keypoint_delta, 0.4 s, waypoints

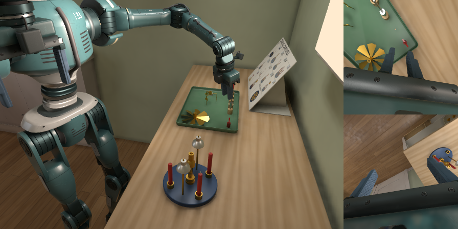R -265 194 415, 0 100 0, 56 0 83, 110. L 223 436 850, 21 97 14, 43 4 -90, 26. Base. Camera 598, -1 53 85, 100 1 0

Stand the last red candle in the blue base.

R500500500 L552501634511496533485497514 B500500500
